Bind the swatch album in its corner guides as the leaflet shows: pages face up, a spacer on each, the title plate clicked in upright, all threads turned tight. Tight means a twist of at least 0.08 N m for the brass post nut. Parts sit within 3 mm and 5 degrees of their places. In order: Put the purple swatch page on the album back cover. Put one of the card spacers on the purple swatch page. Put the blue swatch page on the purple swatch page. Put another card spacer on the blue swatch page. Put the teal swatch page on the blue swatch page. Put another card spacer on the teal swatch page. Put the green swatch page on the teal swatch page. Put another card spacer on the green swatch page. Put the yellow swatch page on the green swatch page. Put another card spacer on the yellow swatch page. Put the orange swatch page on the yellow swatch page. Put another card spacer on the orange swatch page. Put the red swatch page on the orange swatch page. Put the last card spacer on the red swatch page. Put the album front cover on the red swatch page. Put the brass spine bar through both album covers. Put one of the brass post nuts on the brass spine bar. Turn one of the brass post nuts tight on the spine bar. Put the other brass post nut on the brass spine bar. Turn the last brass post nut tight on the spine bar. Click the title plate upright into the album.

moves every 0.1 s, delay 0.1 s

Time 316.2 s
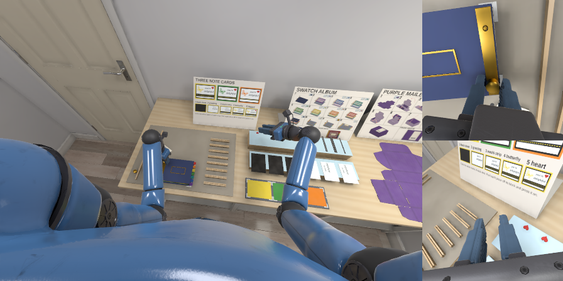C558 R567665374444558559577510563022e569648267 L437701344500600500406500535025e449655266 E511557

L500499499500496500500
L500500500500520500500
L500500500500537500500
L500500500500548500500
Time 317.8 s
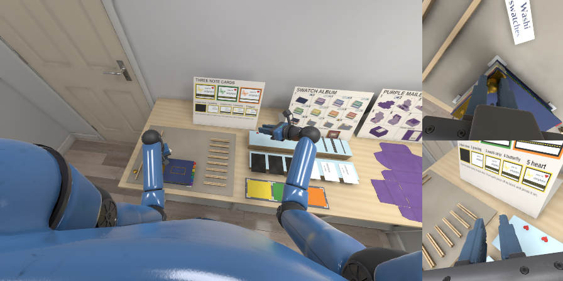C558 R567665374444558559577510563022e569648267 L437700344500600501595500531019e449655266 E511557

L500500499499553500500
L500500499500552500500
L500500499500552500500
L500500499500552500500
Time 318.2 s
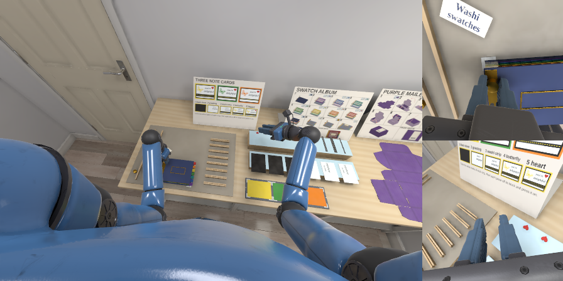C558 R567665374444558559577510563022e569648267 L437700344500600500583500444019e449655266 E511557

L500500499500553500500
L500500499500553500500
L500500499500552500500
L500500500500552500500
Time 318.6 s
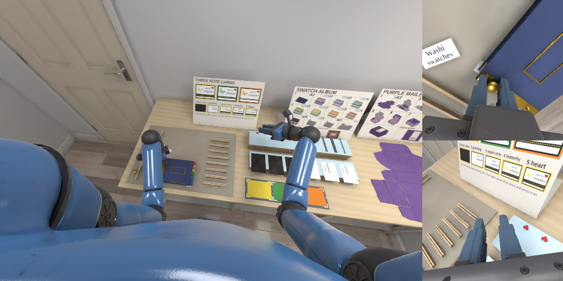C558 R567665374444558559577510563022e569648267 L437700344500600500526500403019e449655266 E511557

L500499500500553500500
L499499500500553500500
L499499500500553500500
L500499500500551500510
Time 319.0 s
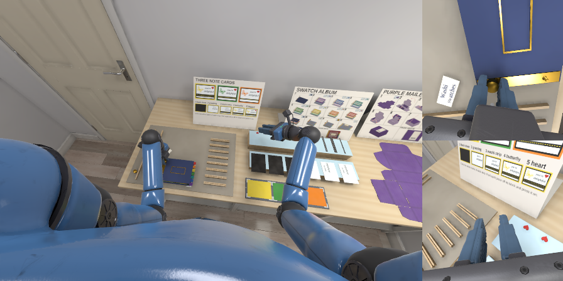C558 R567665374444558559577510563022e569648267 L437700344501600500447500415019e449655266 E511557

L500499500501542500507
L500499500501531500500
L500499500500517501500
L500500500
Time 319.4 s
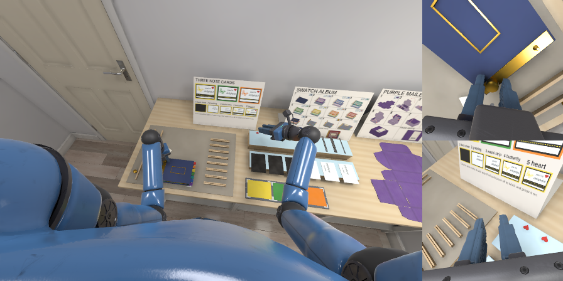C558 R567665374444558559577510563022e569648267 L437700344500600500409500458026e449655266 E511557

L500500500500501500500
hold
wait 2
L500500499500487500500
L500500500500473500500
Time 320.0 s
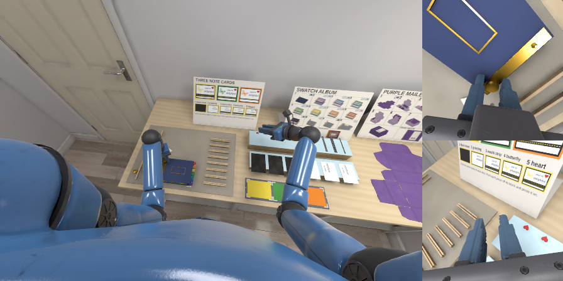C558 R567665374444558559577510563022e569648267 L437700344500600500410500456026e449655266 E511557

L500500500500461500500
L500500500500452500500
L500500500500449500500
L500500500500448500500
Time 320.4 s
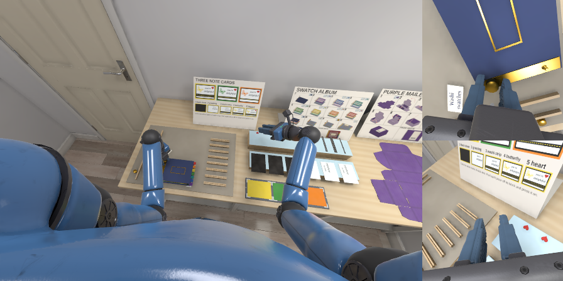C558 R567665374444558559577510563022e569648267 L437700344500600500454500411026e449655266 E511557

L500499500500447500500
L500499500500447500500
L500500500500448500500
L500500500500448500500
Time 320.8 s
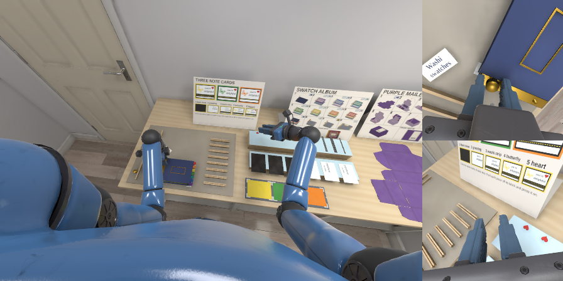C558 R567665374444558559577510563022e569648267 L437700344500600500523500403026e449655266 E511557

L500500499500447500500
L500500499500447500500
L500500500500448500500
L500499500500448500500
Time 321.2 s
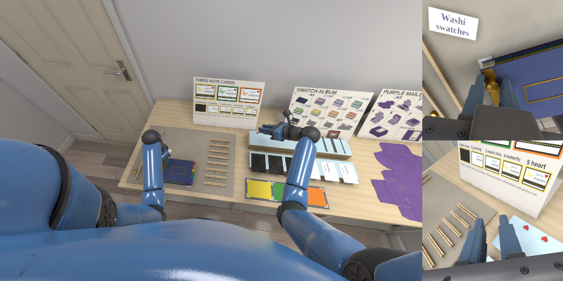C558 R567665374444558559577510563022e569648267 L437701344500600500591500459026e449655266 E511557

L500499500500447500500
L500500500500447500500
L500500500500448500500
L500500500500448500500
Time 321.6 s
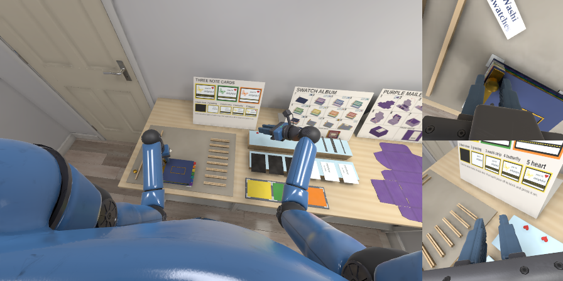C558 R567665374444558559577510563022e569648267 L437700344500600500596500528026e449655266 E511557

L500500500500448500500
L500500500500448500500
L500499500500447500500
L500499499500447500500
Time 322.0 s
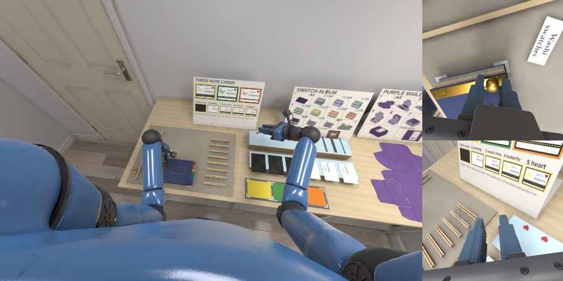C558 R567665374444558559577510563022e569648267 L437701344500600500546500589026e449655266 E511557

L500500500501448500500
L500500500501448500500
L500500499500447500500
L500500499500447500500
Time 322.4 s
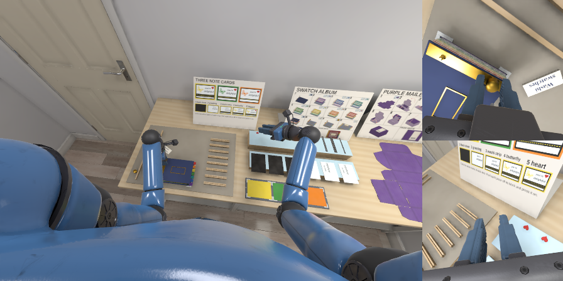C558 R567665374444558559577510563022e569648267 L437700344500600500467500595026e449655266 E511557

L500500500500448500500
L500499500500450500500
L500499500500458500500
L500500500500470500474
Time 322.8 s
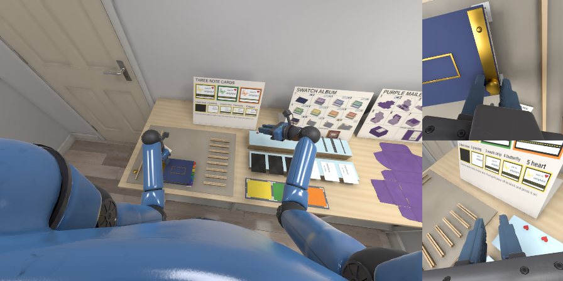C558 R567665374444558559577510563022e569648267 L437700344500600500406500535026e449655266 E511557

L500500500500495500500
L500500500500520500500
L500500500500538500500
L500500500500549500500
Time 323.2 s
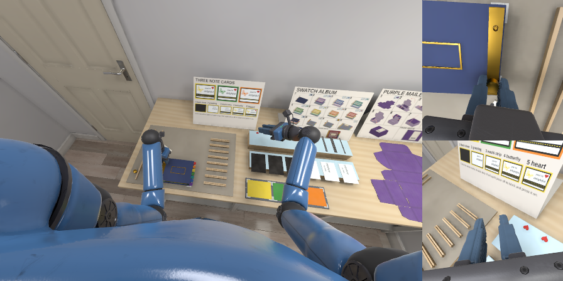C558 R567665374444558559577510563022e569648267 L437700344500600500406500533019e449655266 E511557

L500499500500553500500
L500499500500553500500
L500500500500553500500
L501499500500553500500
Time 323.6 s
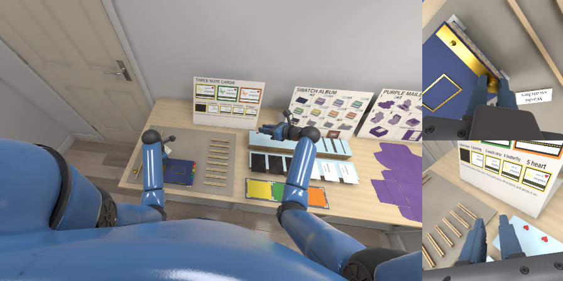C558 R567665374444558559577510563022e569648267 L437700344500600500456500590019e449655266 E511557

L501499500500553500500
L501500499500553500500
L500500499500553500500
L500499499500554500500
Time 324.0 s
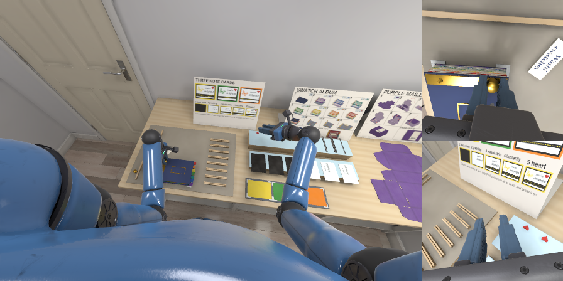C558 R567665374444558559577510563022e569648267 L437701344500600500535500594019e449655266 E511557

L501499499500553500500
L501499499500553500500
L500499499499553500500
L500499499499553500500
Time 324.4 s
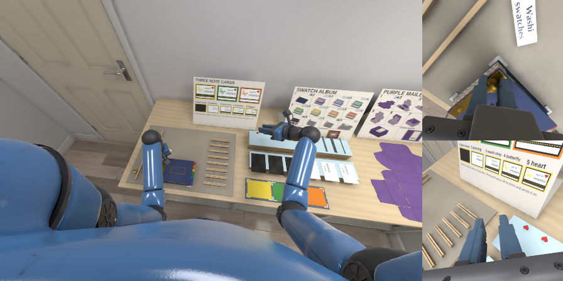C558 R567665374444558559577510563022e569648267 L437700344500600501593500538019e449655266 E511557

L500499500500553500500
L500499500500553500500
L500499499500553500500
L500499499500553500500
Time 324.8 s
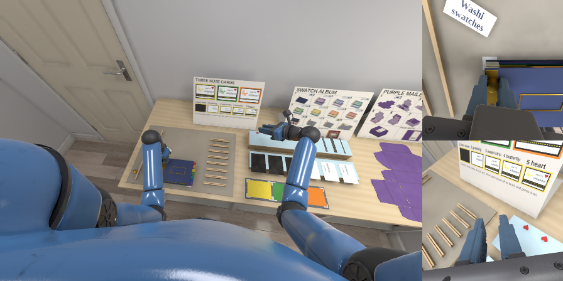C558 R567665374444558559577510563022e569648267 L437701344500600500586500449019e449655266 E511557

L500499500500553500500
L500499500500553500500
L500499500500553500500
L500499500500554500500
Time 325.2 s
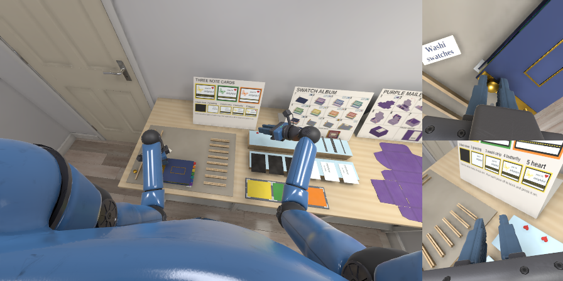C558 R567665374444558559577510563022e569648267 L437701344500600500531500405019e449655266 E511557

L500499500500554500500
L500499499500552500500
L500499499500544500500
L500499499500532500500
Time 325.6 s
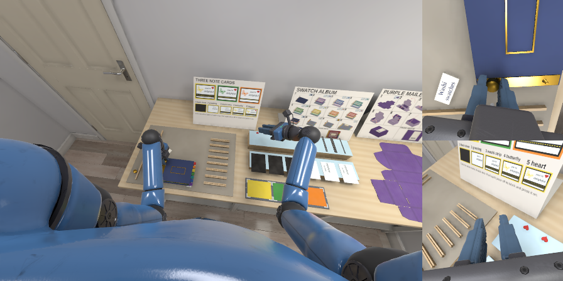C558 R567665374444558559577510563022e569648267 L437701344500600500453500412020e449655266 E511557

L500499499500518500500
hold
hold
L500500500500510500500
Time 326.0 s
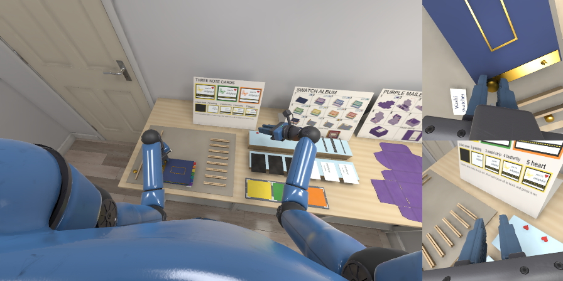C558 R567665374444558559577510563022e569648267 L437700344500600500429500430019e449655266 E511557

L500500500500520500500
L500499499500523500500
L500499499500522500500
L500500500500514500500
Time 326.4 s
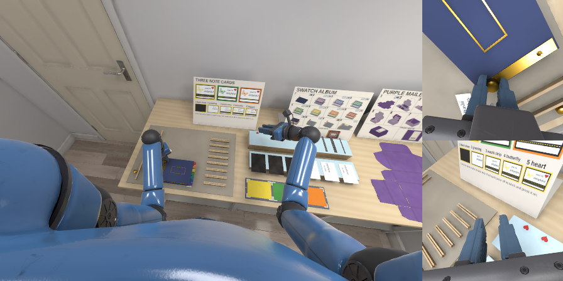C558 R567665374444558559577510563022e569648267 L437700344500600500413500451019e449655266 E511557

hold
hold
hold
hold
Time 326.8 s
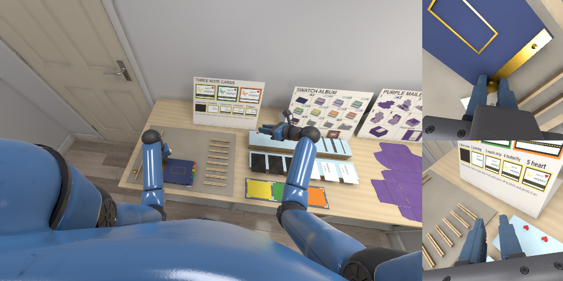C558 R567665374444558559577510563022e569648267 L437700344500600500409500458019e449655266 E511557

L500500500500501500510
hold
hold
hold
L500499500
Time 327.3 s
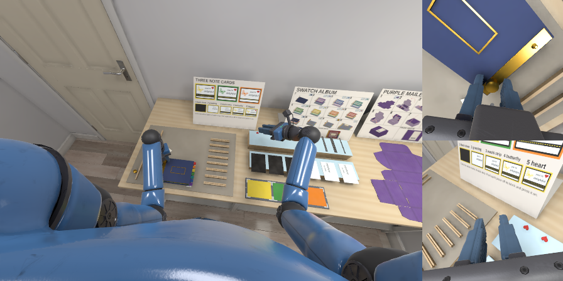C558 R567665374444558559577510563022e569648267 L437701344500600500409500459029e449655266 E511557

L499495499500499500500
L497491499500498500500
L492489498500494500500
L486490496500490500500
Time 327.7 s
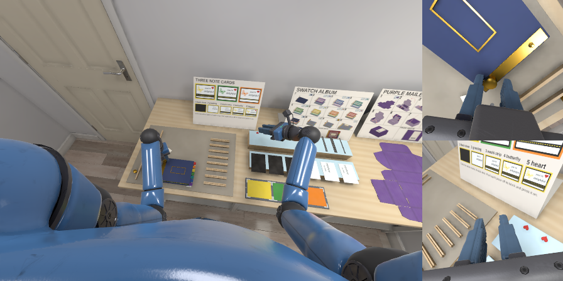C558 R567665374444558559577510563022e569648267 L436697344500600500411500455029e448655267 E511557

L480494495500486500500
L476498494500483500500
L474500494500482500500
L474500493500482501500
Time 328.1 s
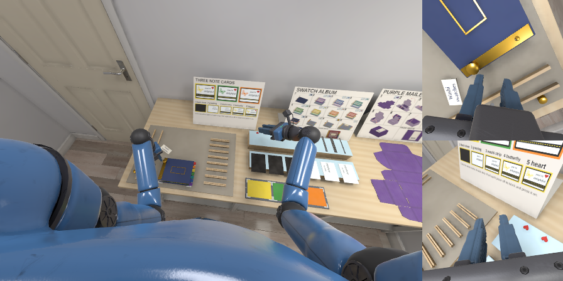C558 R567665374444558559577510563022e569648267 L427696342501600500422501437029e447655267 E511557

L474500493500482501500
L475500494500482500500
L475500494500482500500
L474500494500482501500
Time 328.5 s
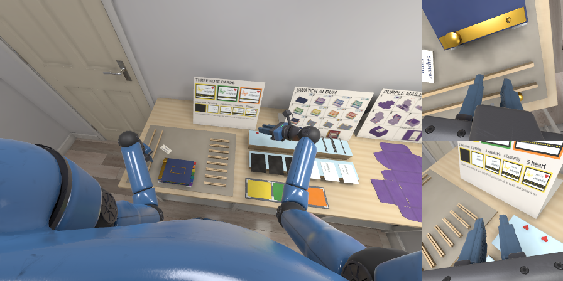C558 R567665374444558559577510563022e569648267 L415696339501600500443501418029e446655267 E511557

L474500493500482501500
L475501493500482500500
L476504494499483500500
L477508494499485500500
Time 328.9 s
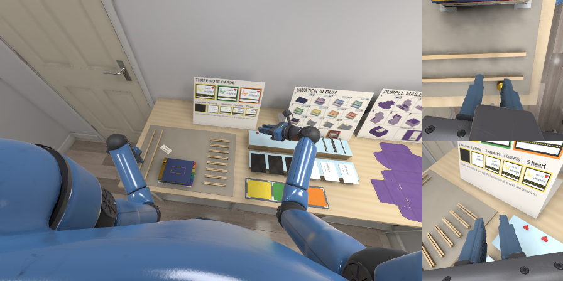C558 R567665374444558559577510563022e569648267 L404697336500600500468500405029e444654268 E511557

L480514495500488501500
L484518496500491501500
L490515497500495500500
L494509499500497500500
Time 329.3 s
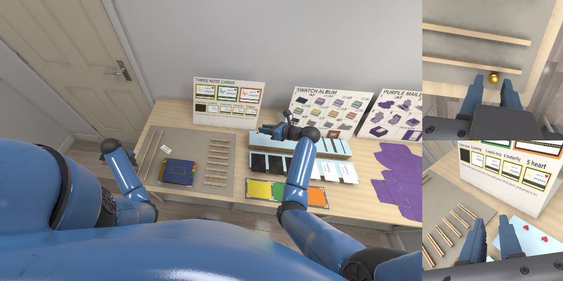C558 R567665374444558559577510563022e569648267 L396703334500600500484500401029e441654269 E511557

hold
hold
hold
L500500499
hold
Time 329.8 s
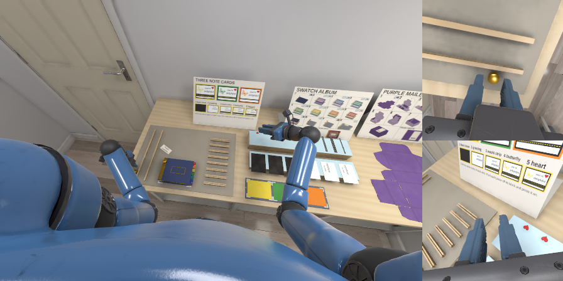C558 R567665374444558559577510563022e569648267 L395705334500600500486500401029e441654270 E511557

L500502499
L500504499
L500507499
L500509499501500501500
